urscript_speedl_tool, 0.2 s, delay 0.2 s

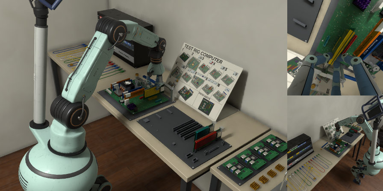R 70 811 1416, 0 100 -3, -58 2 81, 5, tips 0 -14 146, 5 7 144, -5 8 143. Base. Camera 891, 0 52 85, 100 0 0

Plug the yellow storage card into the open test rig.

speedl(in_tool([-0.003, 0.000, 0.021, 0.00, 0.00, 0.00]), a=5)
rq_move(188)
set_thumb([0.000, 0.000, 0.000])
set_index([0.000, 0.000, 0.000])
set_middle([0.000, 0.000, 0.000])
set_base([0.000, 0.000, 0.00])
